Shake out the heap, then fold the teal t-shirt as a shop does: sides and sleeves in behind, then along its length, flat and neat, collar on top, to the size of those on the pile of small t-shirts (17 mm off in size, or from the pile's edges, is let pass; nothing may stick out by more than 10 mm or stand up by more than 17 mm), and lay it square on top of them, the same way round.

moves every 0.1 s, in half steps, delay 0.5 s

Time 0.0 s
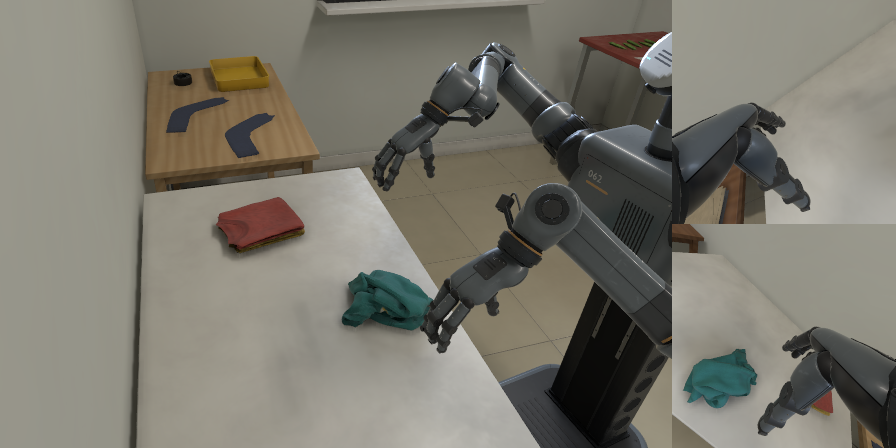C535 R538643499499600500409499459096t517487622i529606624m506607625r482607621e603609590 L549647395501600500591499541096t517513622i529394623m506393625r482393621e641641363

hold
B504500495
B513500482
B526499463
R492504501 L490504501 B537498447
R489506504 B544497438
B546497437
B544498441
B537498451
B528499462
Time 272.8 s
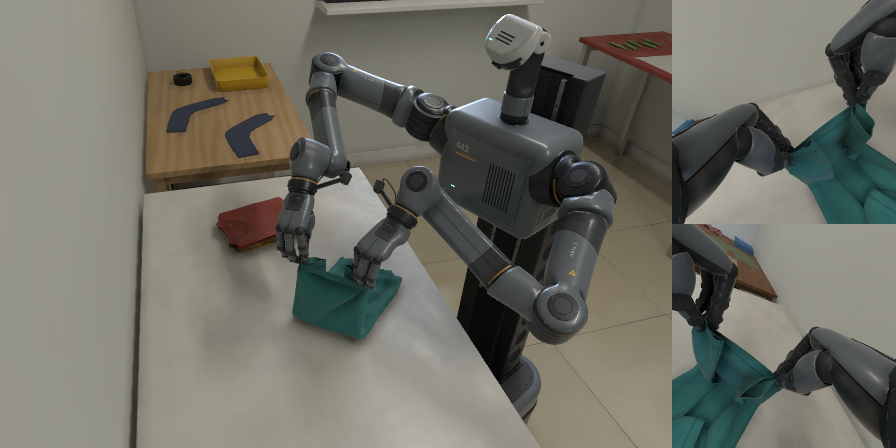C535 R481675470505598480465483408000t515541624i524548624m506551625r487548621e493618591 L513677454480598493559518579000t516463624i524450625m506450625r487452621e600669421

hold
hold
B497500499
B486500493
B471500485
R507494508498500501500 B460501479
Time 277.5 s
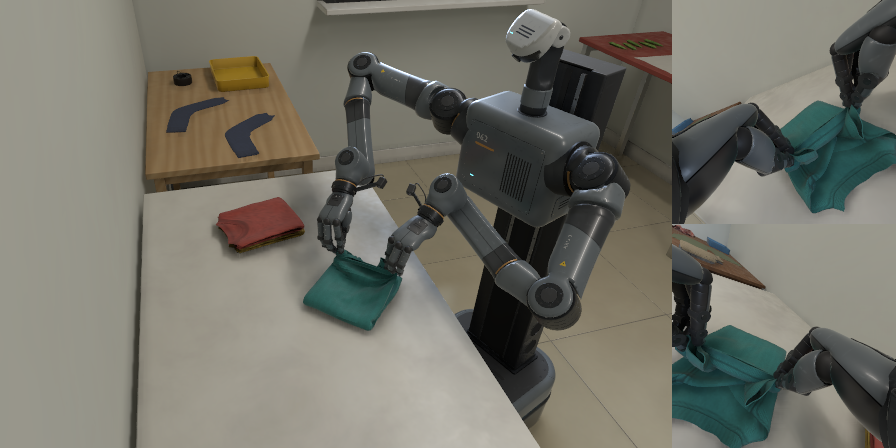C535 R501699508504595468448475419000t515541624i524548624m506551625r487548621e519629626 L534701492472595490560526576000t516463624i524450625m506450625r487452621e610681441

L503506503
Le497494499
hold
hold
hold
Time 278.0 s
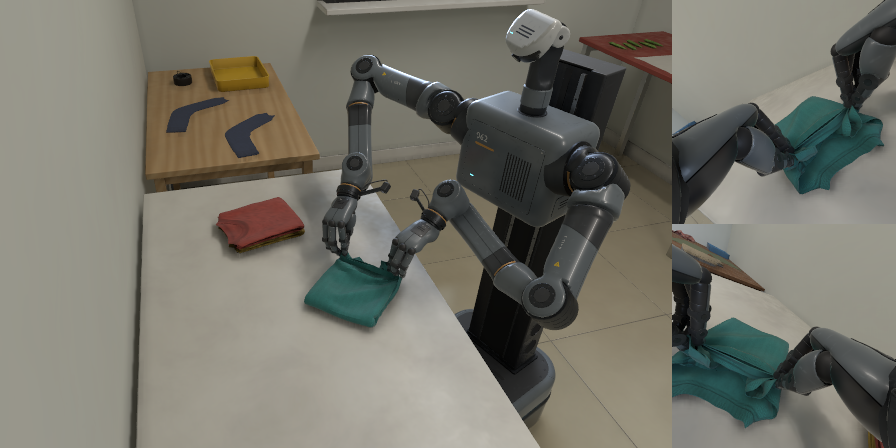C535 R503704512502593464449470420000t515541624i524548624m506551625r487548621e522632630 L536706496469594486559531574000t516463624i524450625m506450625r487452621e609684444

hold
hold
R499498498 L500498500
R499498498501500502500
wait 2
R499494498 L499494498
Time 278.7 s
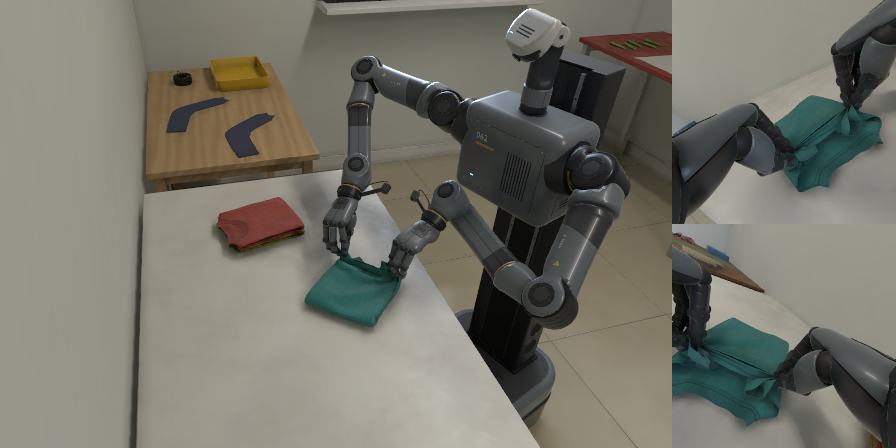C535 R504705512502593463449469420000t515541624i524548624m506551625r487548621e523632631 L536706496469594486559531574000t516463624i524450625m506450625r487452621e609683444

R499486496501500497500 L498486494502500499500
R496478493503500497500 L497478491503500497500
R494472489504500499500 L494472487503500497500
R491468486506500498500 L493468485503500497500
R491464484506500498500 L490464482505500496500
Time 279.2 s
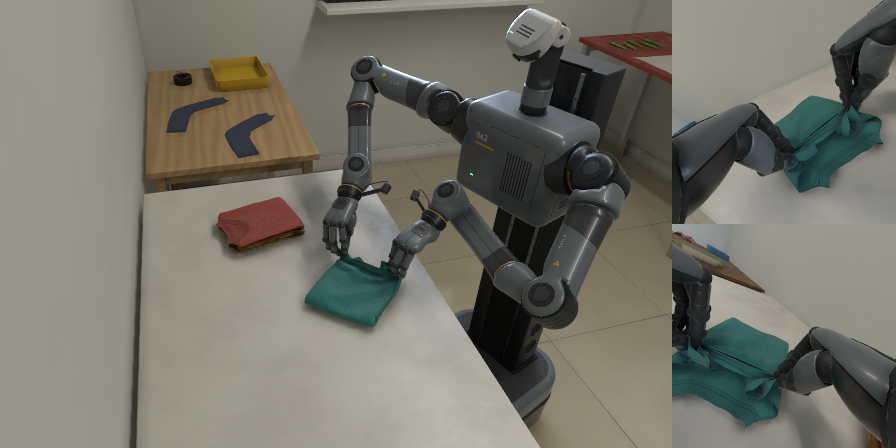C535 R503704512501593463449469420000t515541624i524548624m506551625r487548621e523632631 L536706496469594486559531574000t516463624i524450625m506450625r487452621e609683444

R492464484506500498500 L489464480505500496500
R490466482505500496500 L489464480503500497500
R489466480505500496500 L489464478503500497500e494484489
R489466478506500498500 L487466475503500497500e496482487
R488468477506502498500 L487468473503500497500e499486490
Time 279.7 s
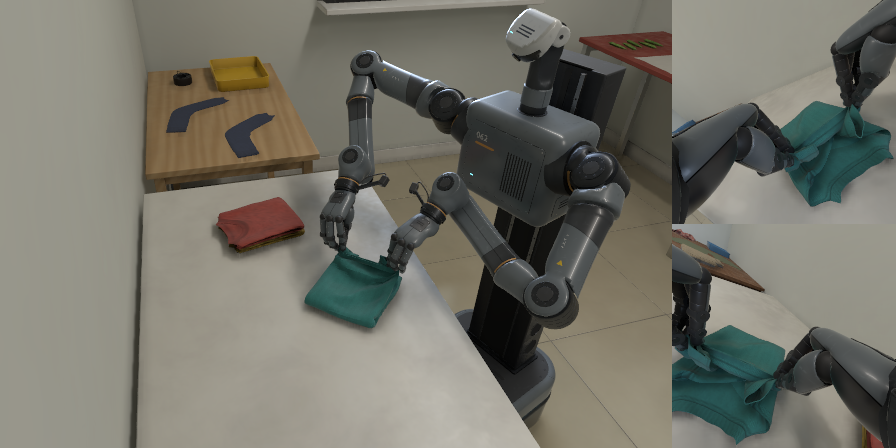C535 R502697509504594467448473419000t515541624i524548624m506551625r487548621e522628629 L535699493472595489560527575000t516463624i524450625m506450625r487452621e609682442

R487470475504502499500 L485468473504500499500e499488492
R485470475504500499500e485484475 L485470473504500499500e501486491
R485472475503500497500 L484474472503500497500
R487474473504500499500 L484476470503500497500
R487478473 L484478470
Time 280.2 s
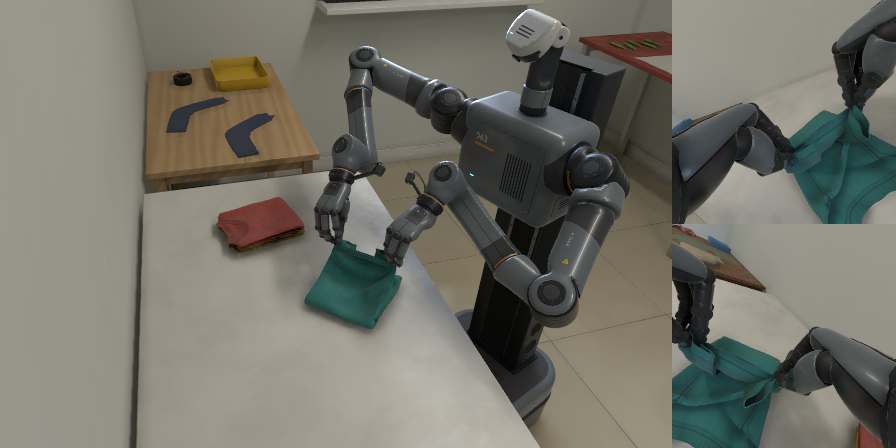C535 R499688504506596471448478418000t515541624i524548624m506551625r487548621e520624625 L531689487475597493561522576000t516463624i524450625m506450625r487452621e608678440

R486482477502500499500 L484480472
R489484480 L487484475
R491488484 L491490480
R494494487 L493492485
R496496493 L496496493
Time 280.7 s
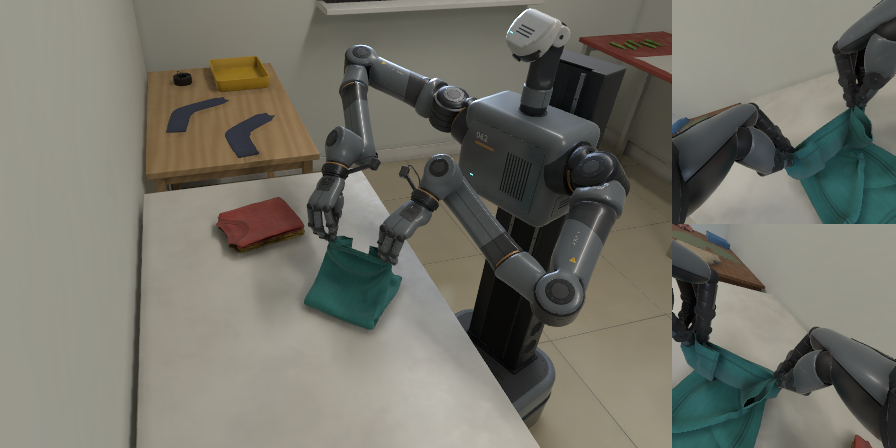C535 R495680497508596474447482417000t515541624i524549624m506551625r487548621e515621618 L527682479477597496562518577000t516463624i524450625m506450625r487452621e608675437

hold
hold
hold
hold
hold
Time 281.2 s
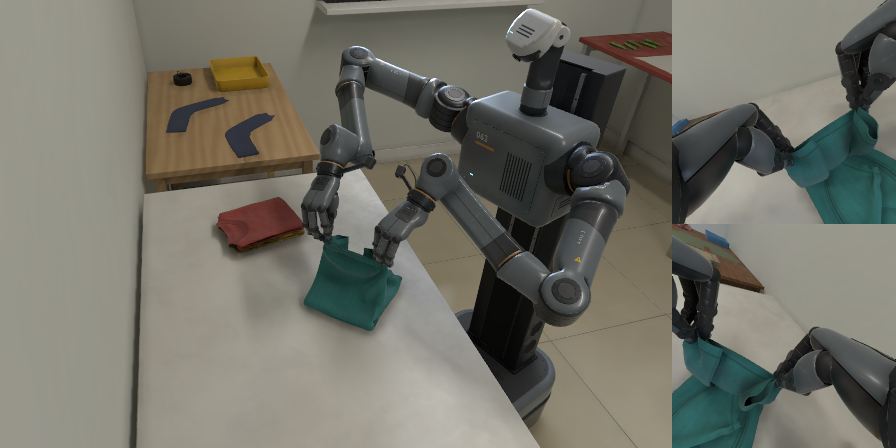C535 R493677492508596475447483417000t515541624i524549624m506551625r487548621e513620614 L524679474477597496562518577000t516463624i524450625m506450625r487452621e609673436

hold
R503506503 L501506502
R504512505 L504512505
R505518509 L505518509
R506524511 L506524511
R507528515 L507528515
R510530518 L510532518e505508503
R511530522498500501500 L511530522
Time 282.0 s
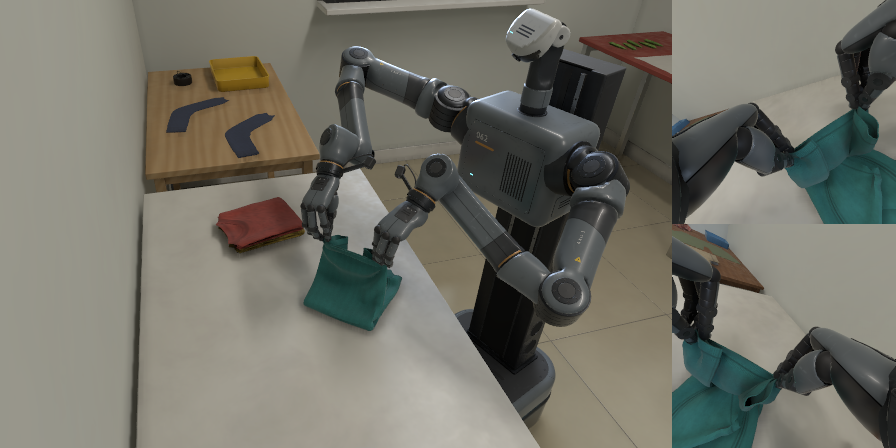C535 R493678492508596475447483417000t515541624i524549624m506551625r487548621e513621614 L524679474477597496562518577000t516463624i524450625m506450625r487452621e609673436

R514530523496500501500 L514528523498500501500
R515528525496500501500 L515528525497500503500
R513526525496500501500 L515528525
R515526525496500501500 L515528525496500501500
R513528525496500501500 L513528525496500501500
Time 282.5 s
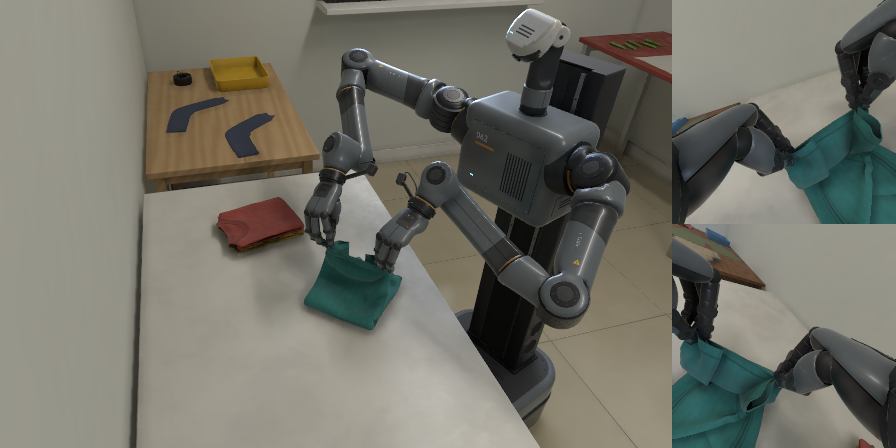C535 R495684496508596475447483417000t515541624i524549624m506551625r487548621e513623616 L526686477477597496562518577000t516463624i524450625m506450625r487452621e611676436

R512530523494500502500 L512530523497500503500
R512530523495500504500 L514530523495500504500
R514528523495500504500 L514530523495500504500e498506507
R514528523493500504500 L512528523496500506500
R511526522493500504500 L511526522495500504500
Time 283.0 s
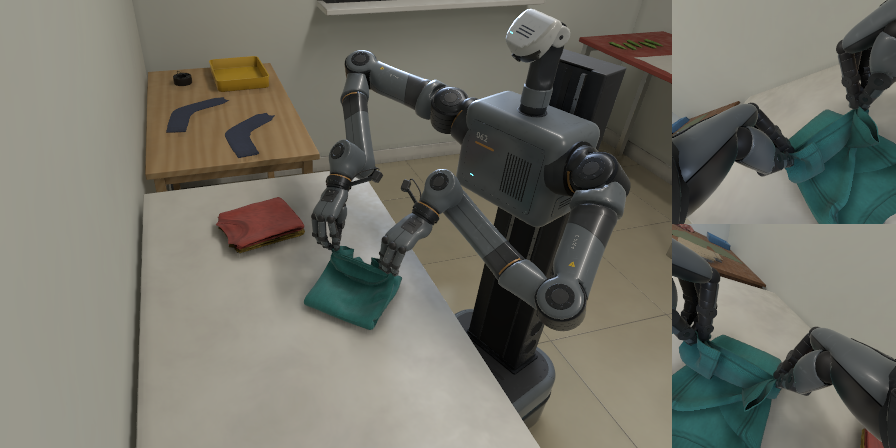C535 R498692503507596472447479417000t515541624i524549624m506551625r487548621e517626622 L530694484475597493561521576000t516463624i524450625m506450625r487452621e612679439

R511524520494500502500 L511524520495500504500
R509516514496500501500 L509516514497500503500
R505510509496500501500 L505510509496500501500
R501506504 L503506503498500501500
hold
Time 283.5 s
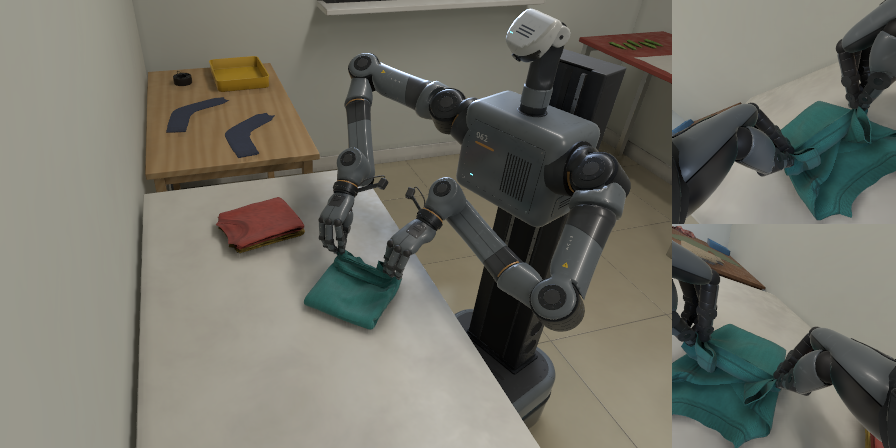C535 R502700509503594467448473419000t515541624i524548624m506551625r487548621e521630628 L533702490471595489560527575000t516463624i524450625m506450625r487452621e611682441

L500500500
hold
hold
R503502501 L501502502498500501500
R504504505499500503500 L503504503
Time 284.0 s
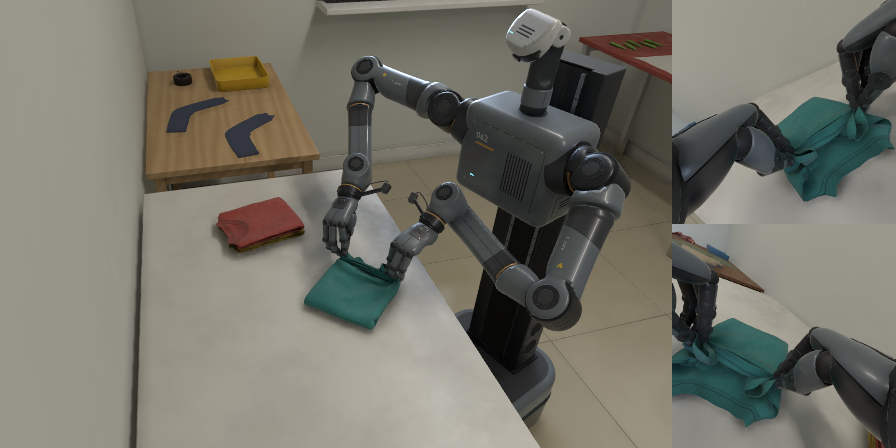C535 R503705512502593463449469420000t515541624i524548624m506551625r487548621e523633631 L535706494469594486559531574000t516463624i524450625m506450625r487452621e611684443

R504506507495500504500 L504506507497500503500
R506508511493500504500 L505508509496500506500
R508510512492500503500 L506510511494500506500
R508512512492500503500e510510511 L508514510493500504500
R508512512495500504500 L508512510495500504500
R506510513495500504500 L505510509497500503500
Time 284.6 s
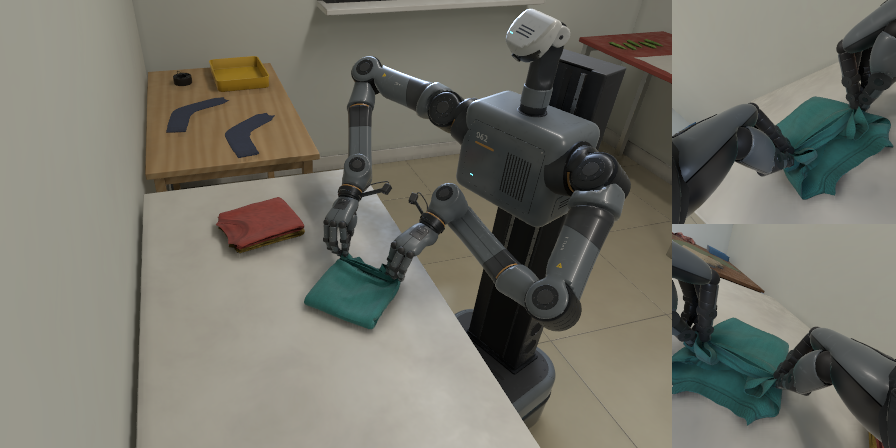C535 R504705513500593463449468420000t515541624i524548624m506551625r487548621e523633631 L535707494468594485559532574000t516463624i524450625m506450625r487452621e611684443

R505508509 L504508507497500503500
R502506506498500501500 L504506505
R501502502498500501500 L503504501498500501500
hold
hold
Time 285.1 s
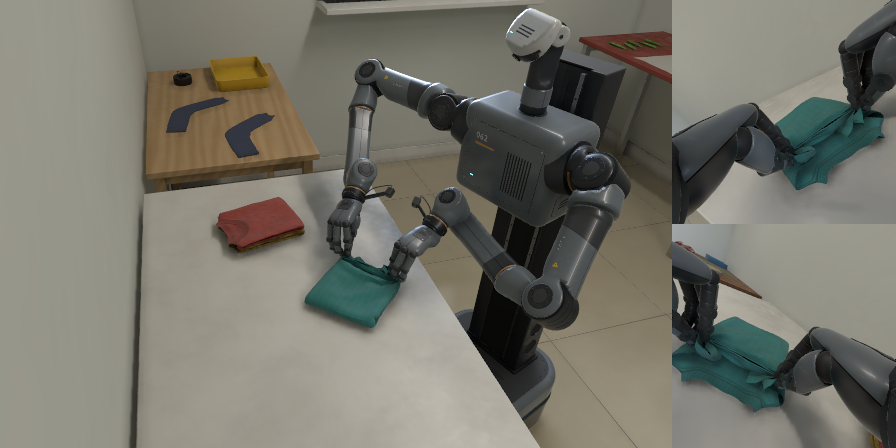C535 R506708516497590457450462422000t515541624i524548624m506551625r487548621e526636634 L537710497464591480558539572000t516463624i524450625m506450625r487452621e610685445

hold
Rt503509497i500500499m500501499r500505501 Lt502491497i500503499m500499499r500495501
Rt502494499i501511501m500511500r499515501 Lt501504499i501490501m500488500r499485501
Rt502483500i502516501m500513500r498518500 Lt501512499i502482501m500485499r498481501
Rt502482499i502520500m500515499 Lt501515500i502481500m500485500r499487500
Ri501515499m500511500r499509499 Li501487499m500490500r499491499
Rt500495499i501507499m500506500 Lt500505500
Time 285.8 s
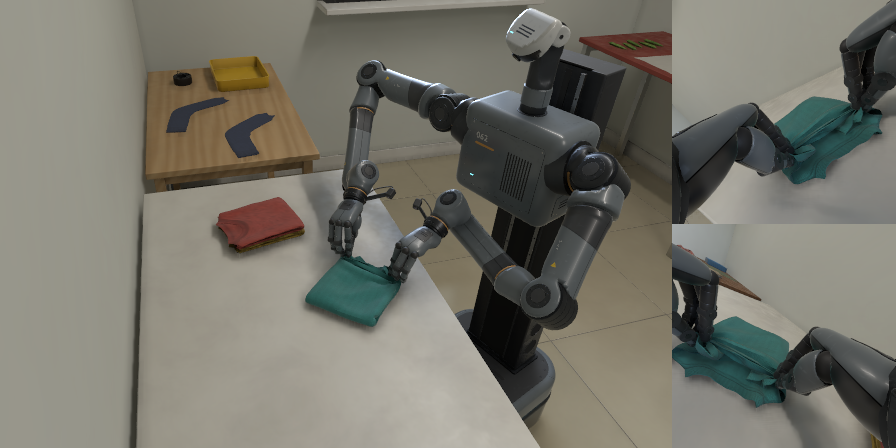C535 R506709517497589455451460423000t515541624i524548624m506551625r487548621e528638636 L537711497463590478557541571000t516463624i524450625m506450625r487452621e610686446

Rt500499500i500502500r500503500 Lt500501500
hold
Lr500499500
R501500502
R501498504 L501498504
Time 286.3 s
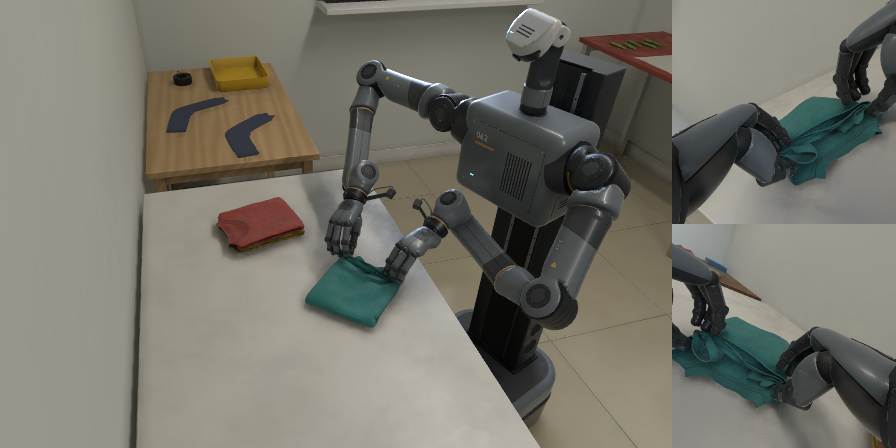C535 R506709517497589455451460423026t517525623i525568625m506568624r486567621e528638636 L537711497463590478557541571027t517475624i525432625m506432624r486434622e610686446

R504496507 L503496508
R505496509 L505496509e491498503
R504498507 L505498509e492500503
R504498507 L504496507i500501500e501508508
R504496507 L504496507e509516514
R505496509 L504496507e511520515
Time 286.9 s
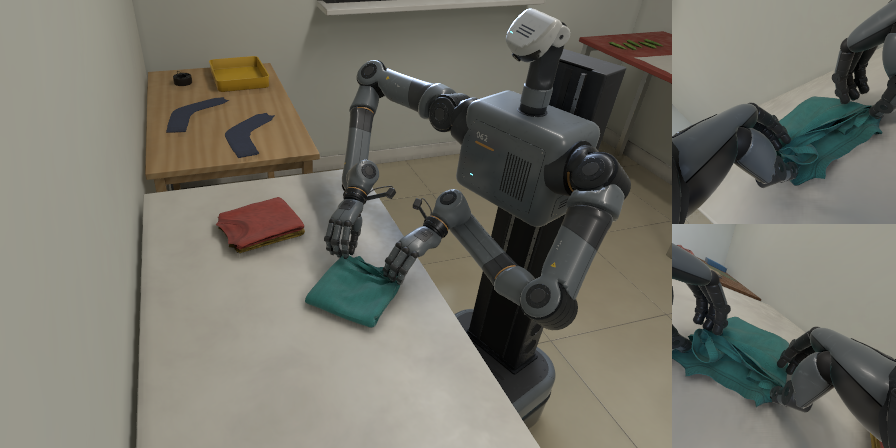C535 R506709517497589455451460423029t517524623i526570625m506569624r485569621e528637636 L537711498463590478557541571030t517476624i526430625m506430624r485430621e610686446

R505496509 L504498507e512522517
R504496507 L504498507e512522517
R504498507 L504496507e509518516
L504498505e506510511
hold
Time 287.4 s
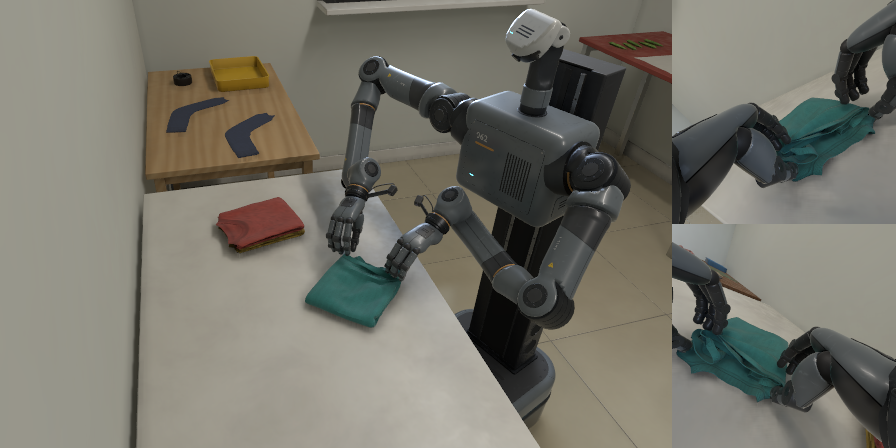C535 R508708519497589455451460423029t517524623i526570625m506569624r485570621e529634637 L538710500463590478557541571029t517476624i526431625m506430624r485430621e609688448

hold
hold
R500498500
hold
hold
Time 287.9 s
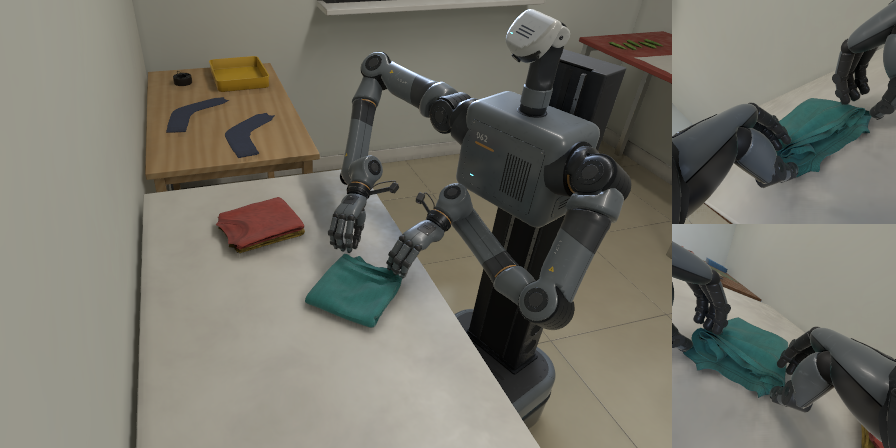C535 R509708522497590456451460423029t517524623i526570625m506569624r485570621e530632638 L540709502463590478557541571029t517476624i526431624m506430624r485430621e612693452

R501498504 L501498504e505508509
R504494507 L503494509502500499500e511520520
R506488513502500499500 L507488515e516528530
R506482517504500499500 L507482515503500497500e520532540
R504478513505500496500 L506478511503500497500e518530540
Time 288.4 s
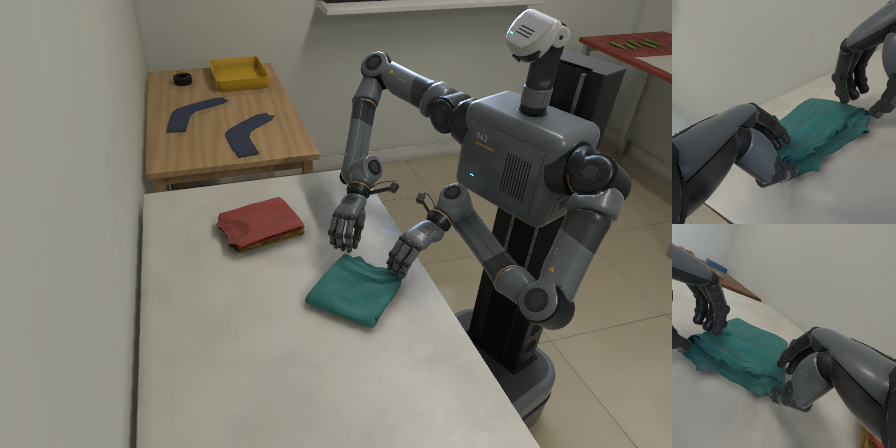C535 R509707521497590456451460423029t517524623i526570625m506569624r485570621e530631638 L540709502463590478557541571029t517476624i526431624m506430624r485430621e612693452

R504474505505500496500 L504476505503500497500e514526535
R500472500505500496500 L500472500505500496500e511522534
R499472498505500496500 L499470498505500496500e509518535
R499472496505500496500 L499472498505500496500e507514534
R499472496506500498500 L499474496505500496500e504512530
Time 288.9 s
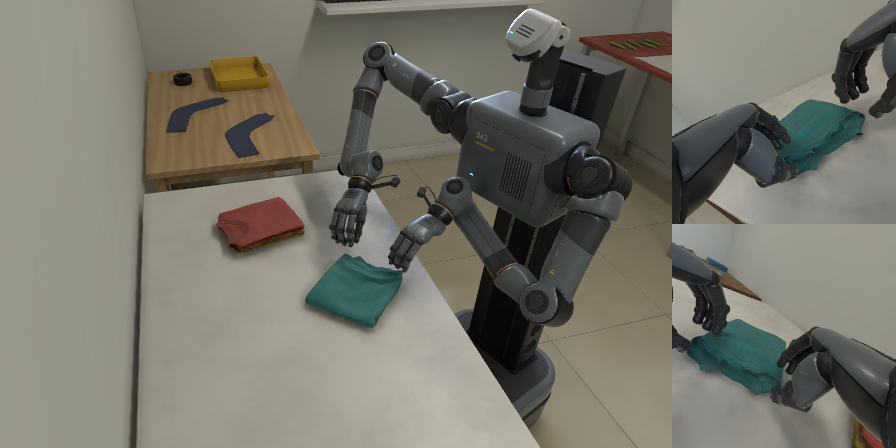C535 R510704525497590457450462422029t517524623i526570625m506569624r485570621e532624637 L541706505464591480558538572029t517476624i526431624m506430624r485430621e616698458

R497478497504500499500 L496480495e503508522
R498486494 L498486494502500499500e501506516
R499492496501500497500 L499492498e501504508
hold
R500500500
